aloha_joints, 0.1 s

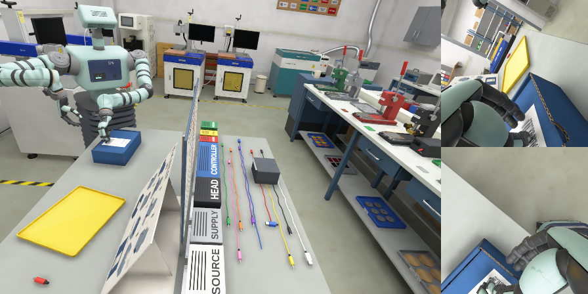R joints 55 79 -40 108 -115 91 -27, 511 -282 1048, 63 57 -53, -41 -33 -85, 30, tips 13 18 104, 18 60 106, 3 61 105. L joints 71 -1 -61 67 34 -76 63, 539 -184 933, 35 7 -94, -76 60 -24, 13, tips 11 -27 104, 18 -53 105, 4 -53 105. Torso joints 274. Base. Camera 1607 -488 1538, -60 62 -51, 67 73 11
[1.245, -0.025, -1.063, 1.174, 0.594, -1.326, 1.102, 0.16, 0.011, -0.027, 0.104, 0.018, -0.053, 0.105, 0.004, -0.053, 0.105, 0.959, 1.371, -0.694, 1.884, -2.006, 1.584, -0.475, 0.37, 0.013, 0.018, 0.104, 0.018, 0.060, 0.106, 0.003, 0.061, 0.105, 0.274, 0.000, 0.000, 0.000]

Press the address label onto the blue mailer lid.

[1.246, -0.028, -1.069, 1.149, 0.590, -1.299, 1.094, 0.19, 0.013, -0.025, 0.104, 0.018, -0.053, 0.105, 0.004, -0.053, 0.105, 0.963, 1.366, -0.698, 1.871, -2.006, 1.586, -0.483, 0.38, 0.013, 0.018, 0.104, 0.018, 0.061, 0.105, 0.003, 0.060, 0.105, 0.273, 0.000, 0.000, 0.000]
